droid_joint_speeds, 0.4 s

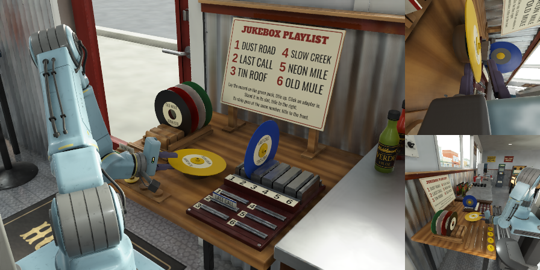R joints -63 50 -16 135 -130 75 76, 459 197 50, 89 -36 -27, 26 -10 96, 24. Torso joints 498. Base. Camera -250 -561 647, 67 60 -44, 65 -76 -3

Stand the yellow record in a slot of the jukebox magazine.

[-0.06, 0.05, -0.05, -0.01, 0.00, 0.12, -0.02, 0.66, 0.000, 0.000, 0.000, 0.000]
